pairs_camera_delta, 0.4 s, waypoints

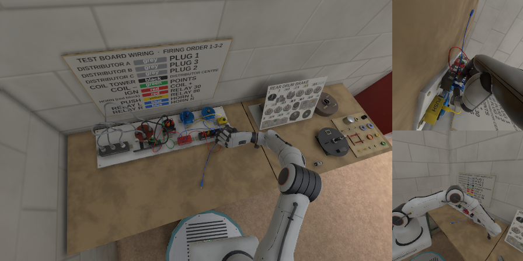R 134 -5 1050, -65 -54 53, -75 56 -35, 7, tips 24 47 154, 25 88 157, 9 62 105, -14 58 92, -31 56 82. Base. Camera 989, 11 -43 -89

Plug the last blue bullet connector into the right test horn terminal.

position x=+43 y=+36 z=-47 rotation rx=-17.7 ry=+12.4 rz=-7.7 grip=+1 thumb thumb_x=+0 thumb_y=+0 thumb_z=+0 index index_x=+0 index_y=+0 index_z=+0 middle middle_x=+0 middle_y=+0 middle_z=+0 ring ring_x=+0 ring_y=-1 ring_z=+1 little little_x=+0 little_y=+0 little_z=+2
